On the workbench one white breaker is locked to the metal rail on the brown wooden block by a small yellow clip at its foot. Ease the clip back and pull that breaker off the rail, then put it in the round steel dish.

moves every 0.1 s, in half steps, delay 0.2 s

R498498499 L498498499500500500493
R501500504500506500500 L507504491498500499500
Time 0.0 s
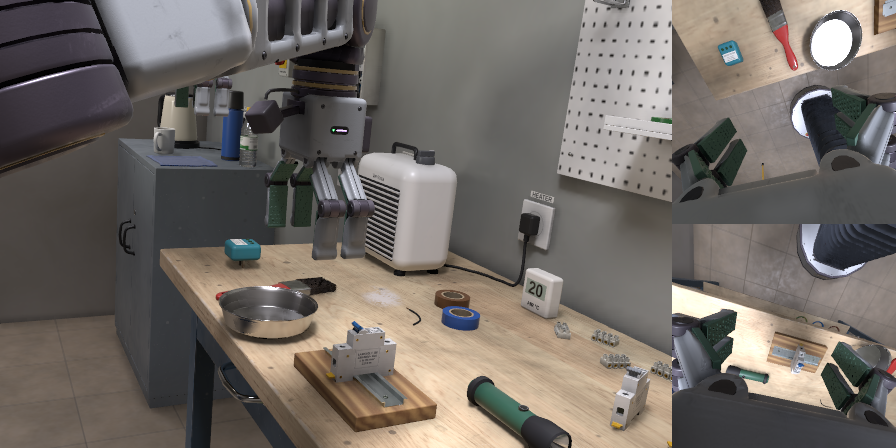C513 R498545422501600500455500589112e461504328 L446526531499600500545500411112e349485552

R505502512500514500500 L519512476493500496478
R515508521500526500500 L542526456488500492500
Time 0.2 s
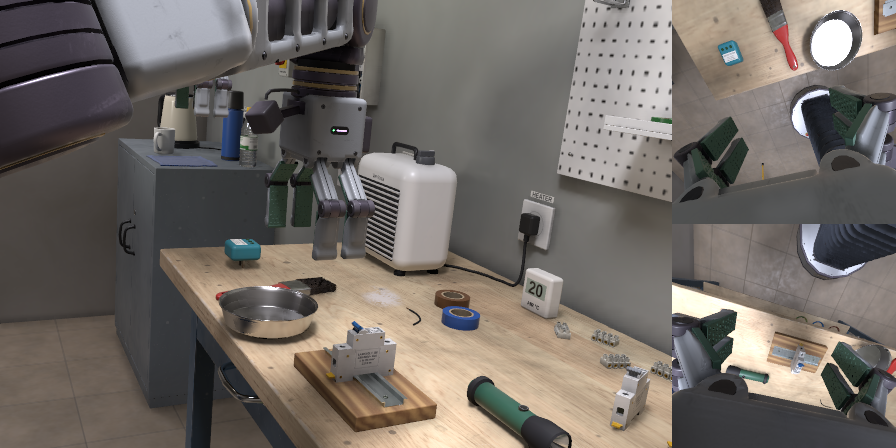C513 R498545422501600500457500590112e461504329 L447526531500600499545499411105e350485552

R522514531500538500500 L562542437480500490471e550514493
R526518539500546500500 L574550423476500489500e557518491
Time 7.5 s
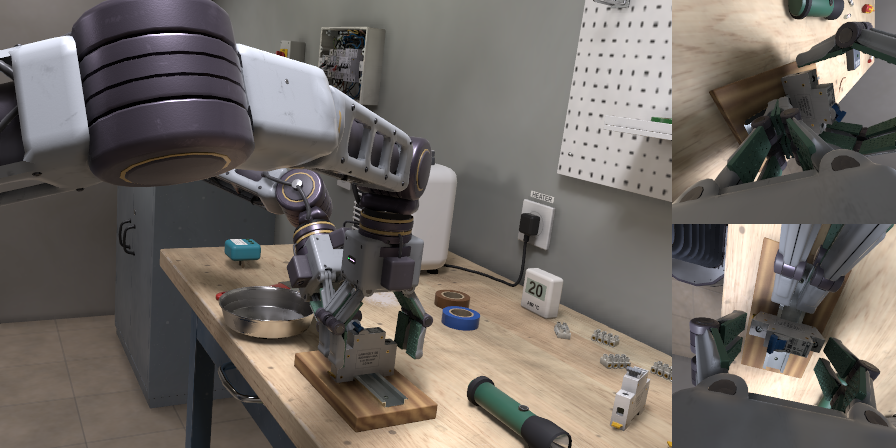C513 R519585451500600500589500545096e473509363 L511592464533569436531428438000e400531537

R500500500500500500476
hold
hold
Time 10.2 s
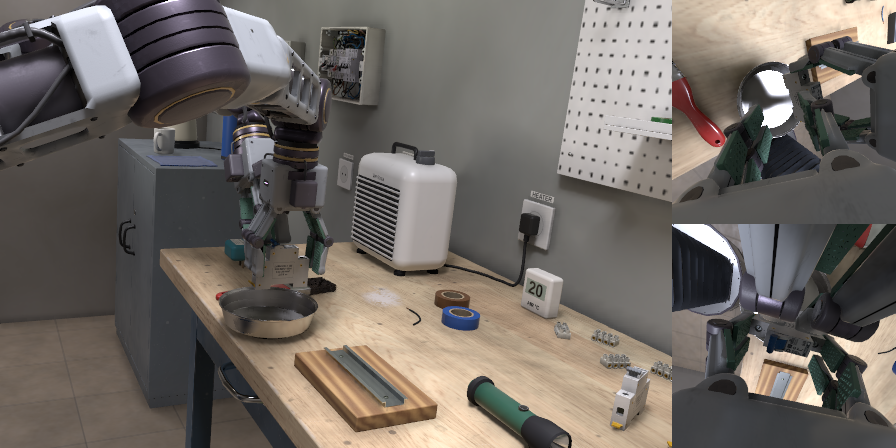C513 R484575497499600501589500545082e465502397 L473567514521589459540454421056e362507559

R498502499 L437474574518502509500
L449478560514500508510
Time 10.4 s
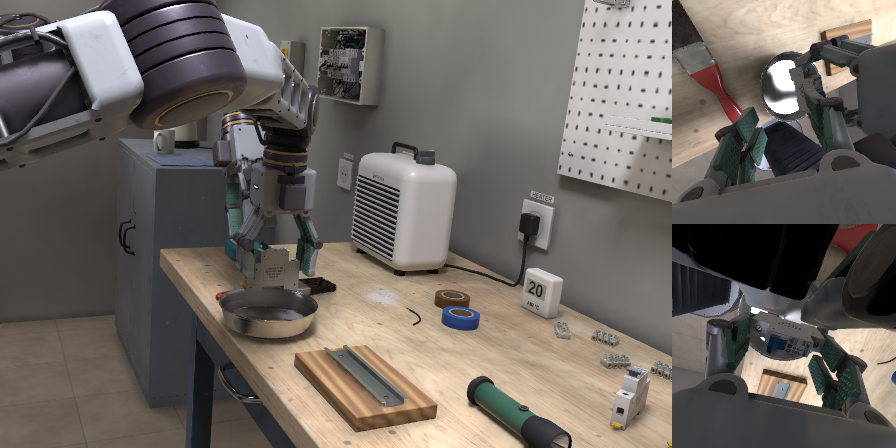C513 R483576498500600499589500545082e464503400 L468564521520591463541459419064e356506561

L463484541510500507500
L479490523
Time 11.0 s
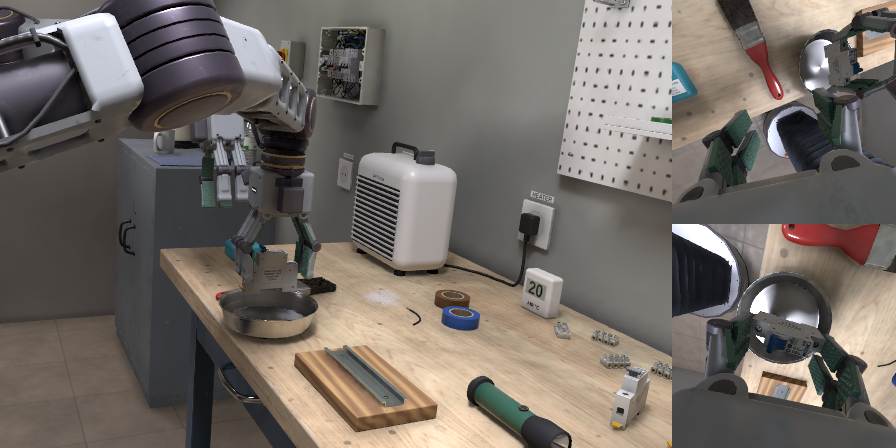C513 R483577499500600500589500545082e464503400 L458561534515595471542468415080e349505563

hold
hold
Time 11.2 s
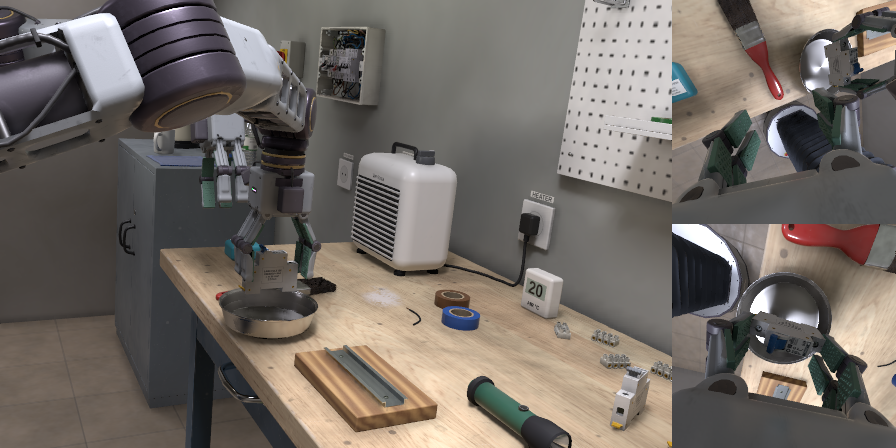C513 R483577499500600500589500545082e464503400 L457561534514595472542468415080e349505563

R498496493 L500496494
hold
hold
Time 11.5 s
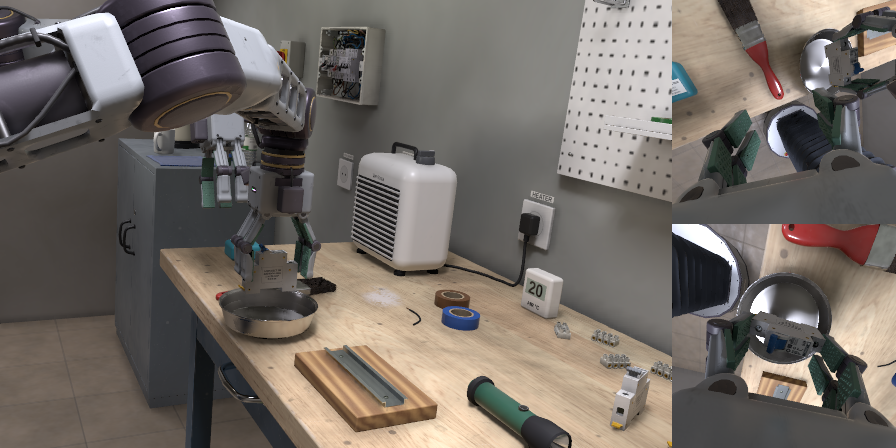C513 R483576498500600500589500545082e464503399 L458561533514595472542468415080e349505563

hold
R499496498
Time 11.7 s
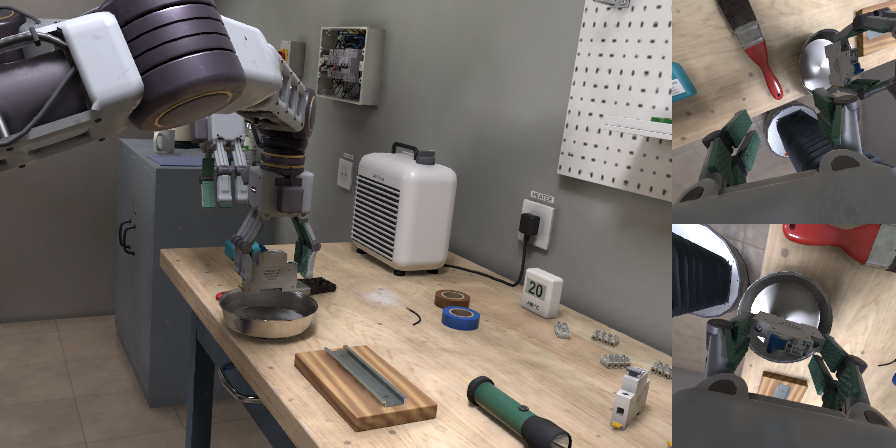C513 R483576498500600500589500545082e464503399 L458561533514595472542468415080e349505563

R499498498
R497512497
R497528497
R497538497
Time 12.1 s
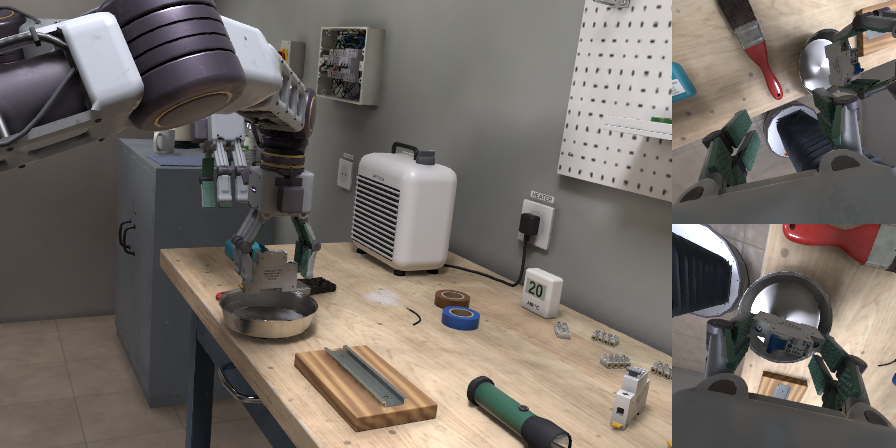C513 R483577498500600500589500545082e464503399 L458561533514595472542468415080e349505563

R496538499
R497530497
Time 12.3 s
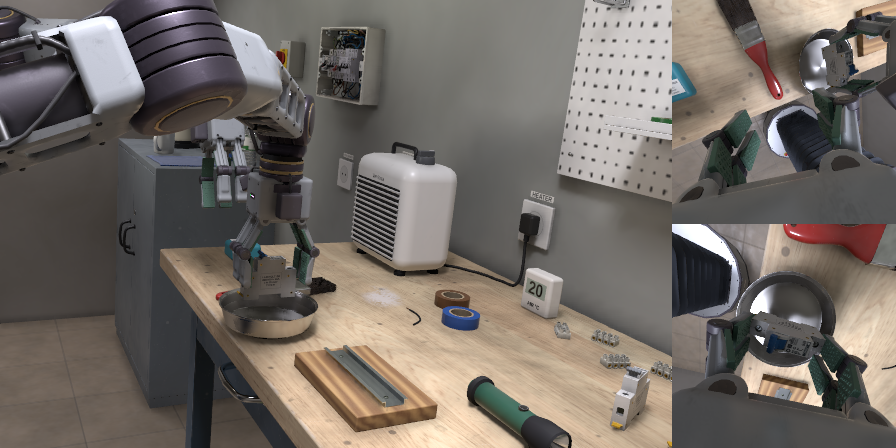C513 R483581498500600500589500545082e465505400 L458561533514595472542468415080e349505563

R497516497
hold
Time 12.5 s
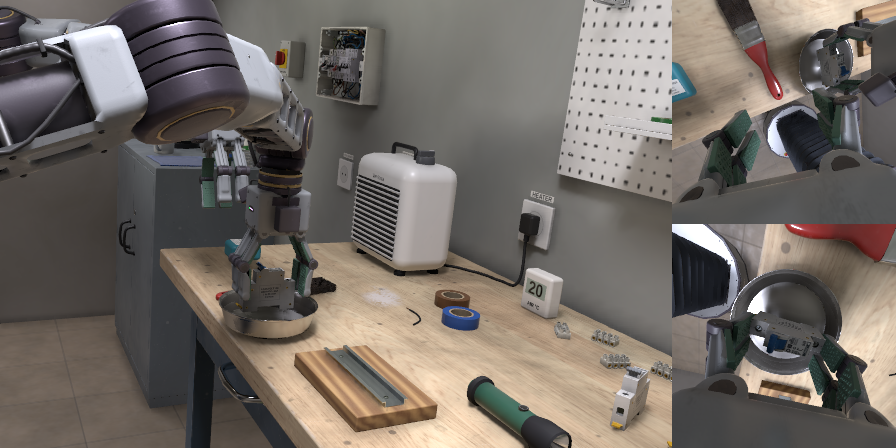C513 R482586498500600499589500545082e466507400 L458561533514595472542468415080e349505563

hold
hold
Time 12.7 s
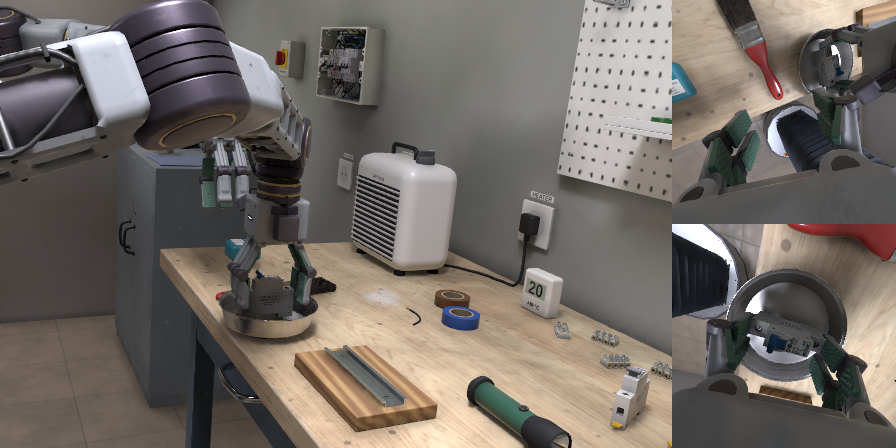C513 R482587498500600500589500545082e466507400 L458561533514595472542468415080e349505563

R499498498
R501500498
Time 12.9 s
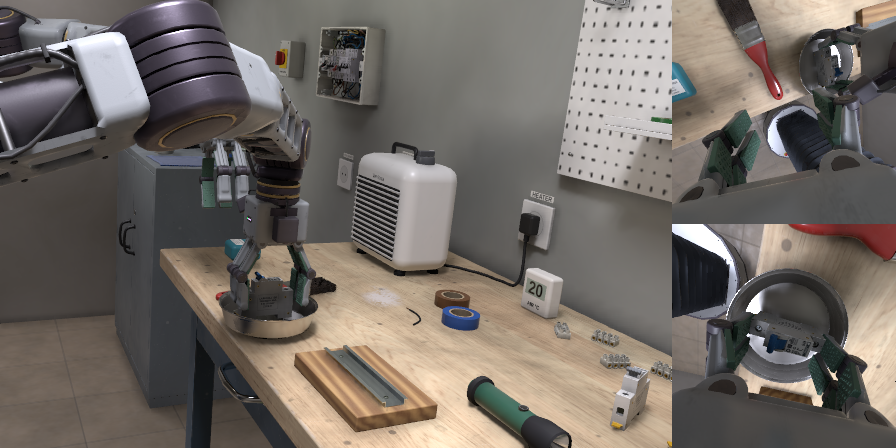C513 R482587498500600500589500545082e466507400 L458561533514595472542468415080e349505563

hold
hold
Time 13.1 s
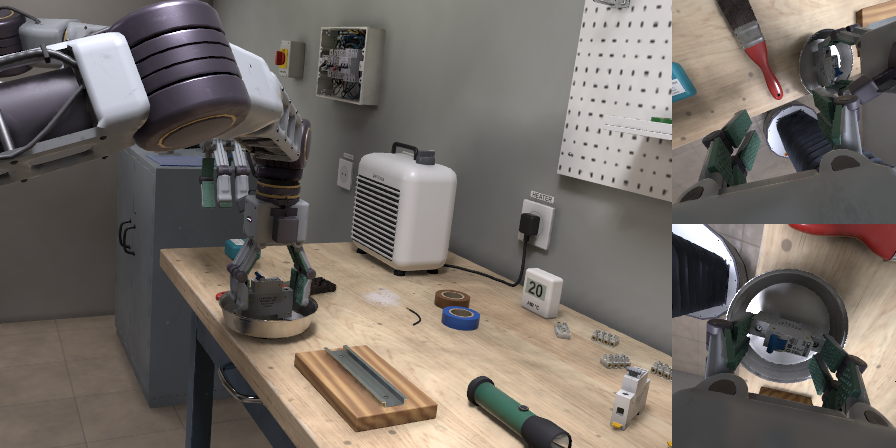C513 R482587498500600500589500545082e466507400 L458561533514595472542468415080e349505563

hold
R499498498500500500516
hold
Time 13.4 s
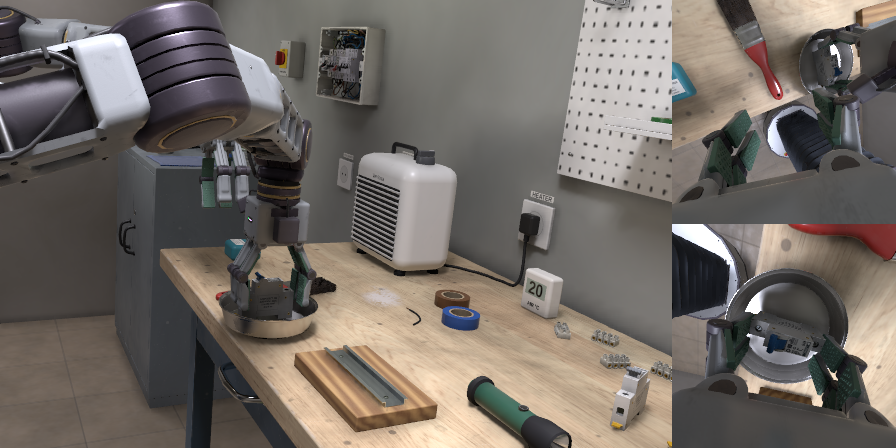C513 R482587498500600500589500545082e466507400 L458561533514595472542468415080e349505563

hold
hold
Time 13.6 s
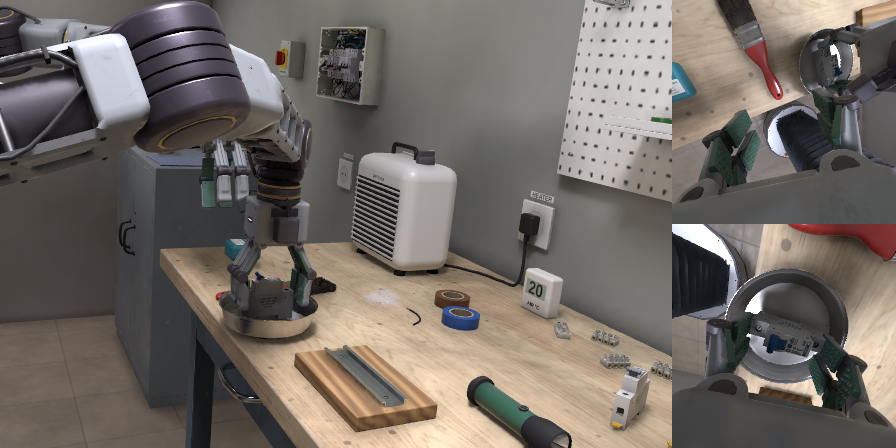C513 R482588498500600500589500545091e466508401 L458561533514595472542468415080e349505563

R499488496
R499472496
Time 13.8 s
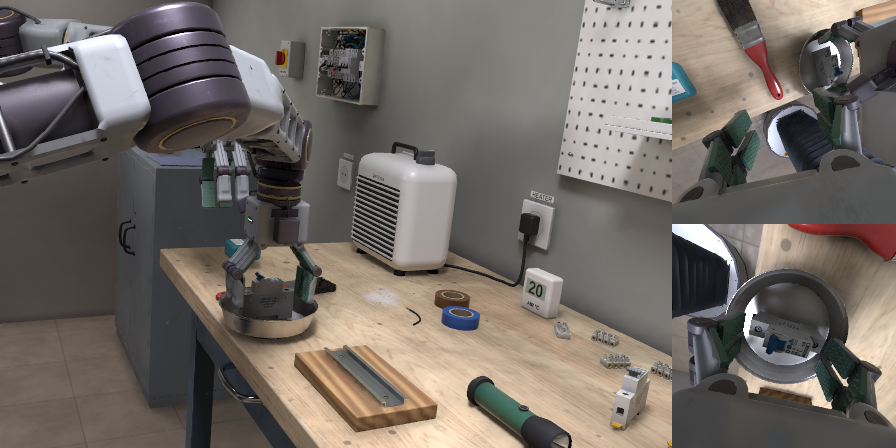C513 R482588498500600500589500545098e466508401 L458561533514595472542468415080e349505563

R497448497501500498507
R497422497
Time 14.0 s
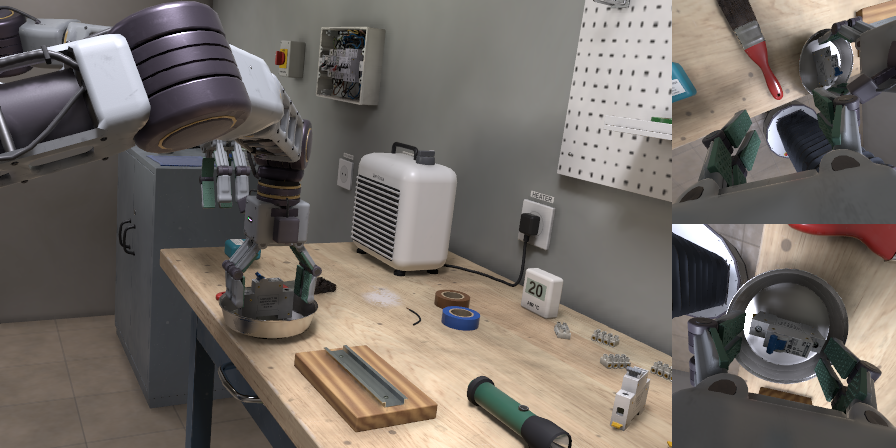C513 R482586498500600499589500545098e466507400 L458561533514595472542468415080e349505563

R493410494500500500513
R491408493
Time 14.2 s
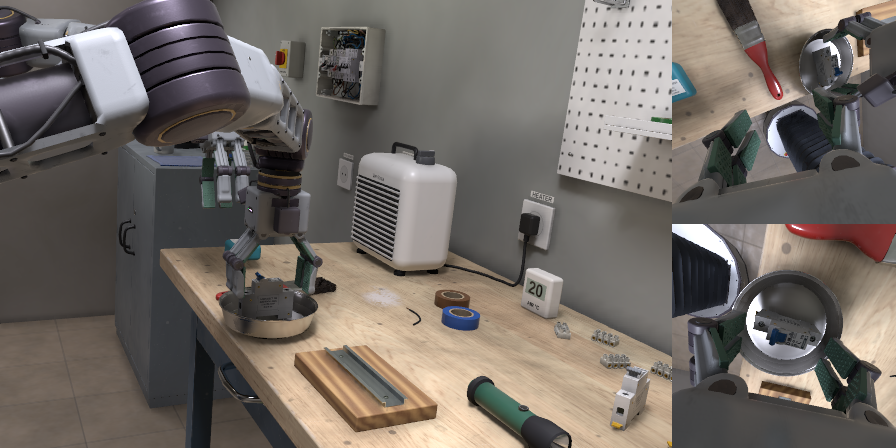C513 R482580498501600500589499545100e465503399 L458561533514595472542468415080e349505563

R491426493e485474500
R491448495
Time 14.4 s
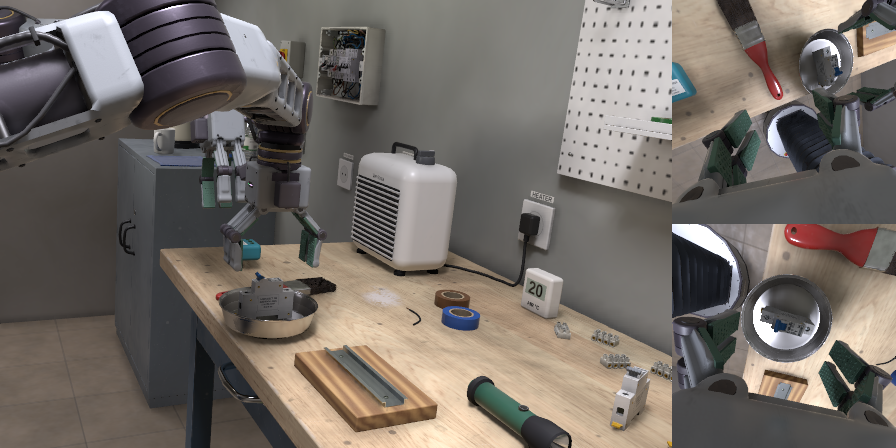C513 R481570498501600500589500545111e463500398 L458561533514595472542468415080e349505563

R493470494
hold
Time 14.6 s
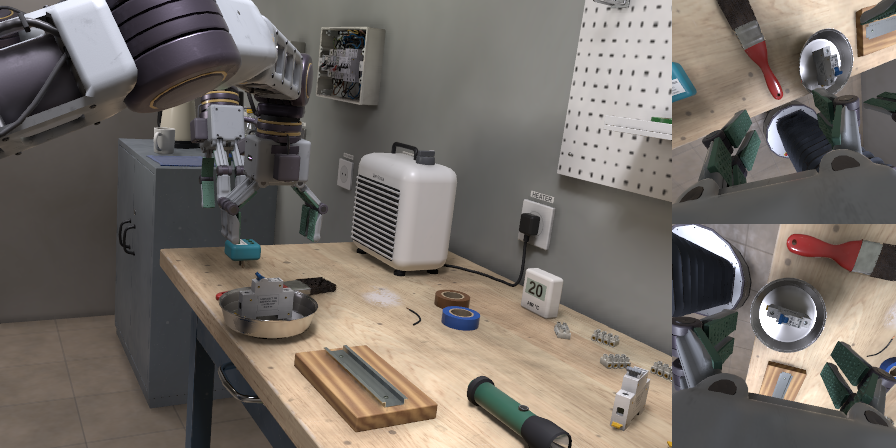C513 R481562497501600500589500545111e462497397 L457561533514595472542468415080e349506563

hold
hold
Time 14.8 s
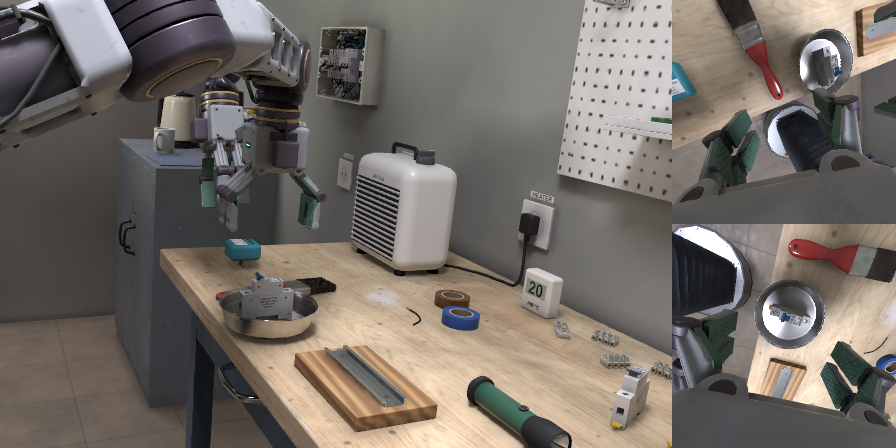C513 R480560497501600500589500545111e462496397 L458561533514595472542468415080e349505563

hold
hold
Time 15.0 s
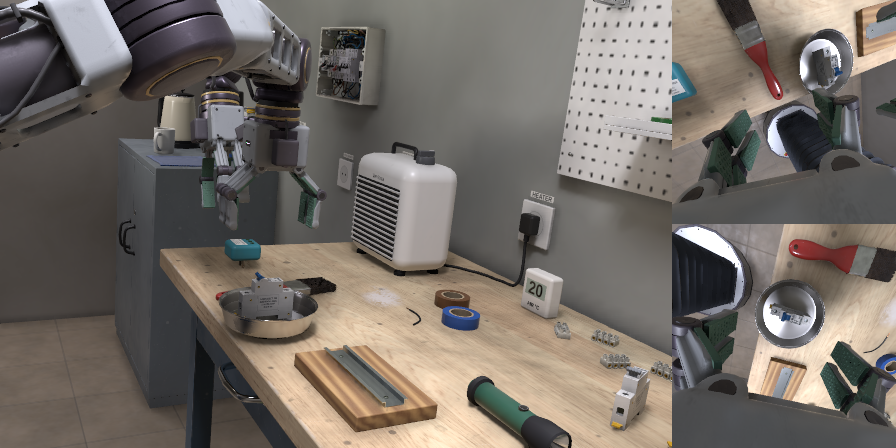C513 R480560497500600500589500545111e462496397 L458561533514595472542468415080e349505563

hold
hold
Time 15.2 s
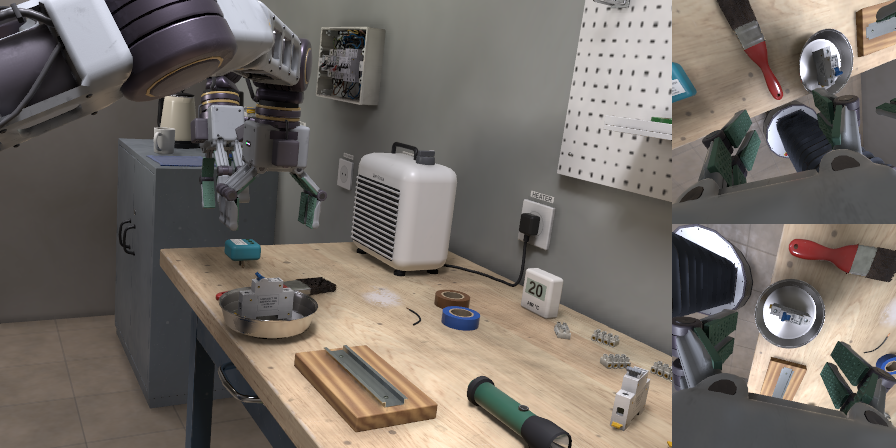C513 R480560497500600500589500545111e462496397 L458561533514595472542468415080e349505563

hold
hold
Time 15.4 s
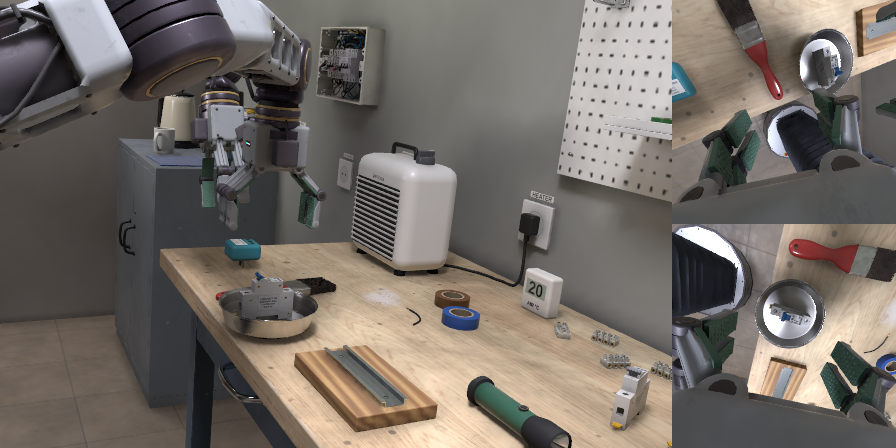C513 R480560497500600500589500545111e462496397 L458561533514595472542468415080e349505563

hold
hold
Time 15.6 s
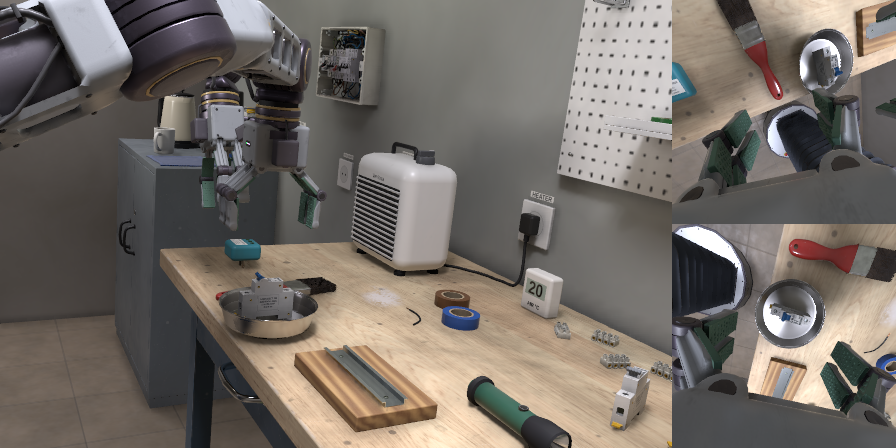C513 R480560497500600500589500545111e462496397 L458561533514595472542468415080e349505563

hold
hold
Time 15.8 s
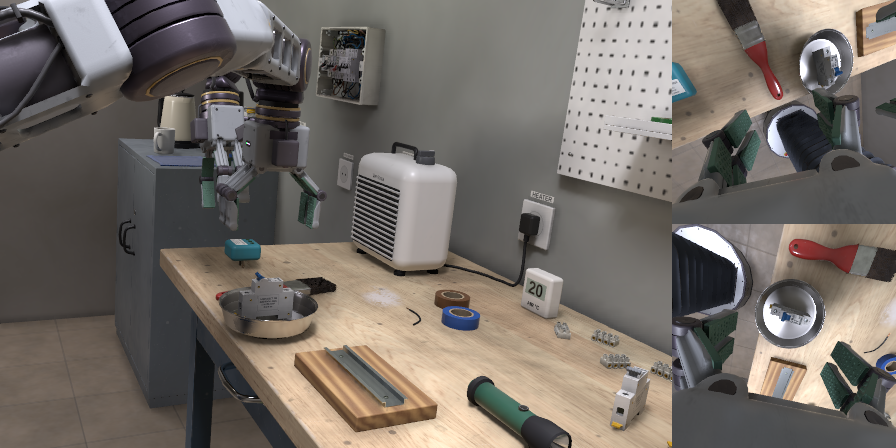C513 R480560497500600500589500545111e462496397 L458561533514595472542468415080e349505563

done
